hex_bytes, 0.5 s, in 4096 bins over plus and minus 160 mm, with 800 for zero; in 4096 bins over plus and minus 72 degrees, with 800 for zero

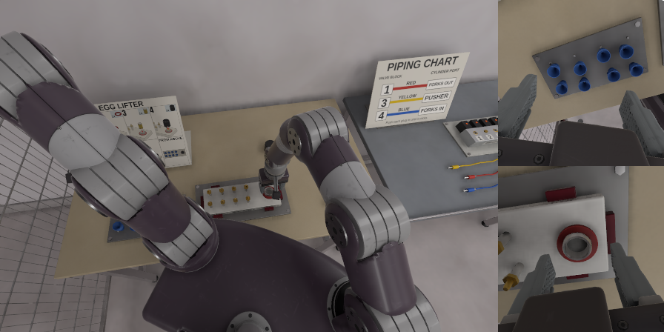R 86 810 366, 0 100 0, 98 0 19, 64. L -407 636 338, 0 100 0, 93 0 -36, 94. Base. Camera 893, 0 87 49, 100 0 0

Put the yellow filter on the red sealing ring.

677C5A75A8018047FF52C8018037FE800800800000800800800
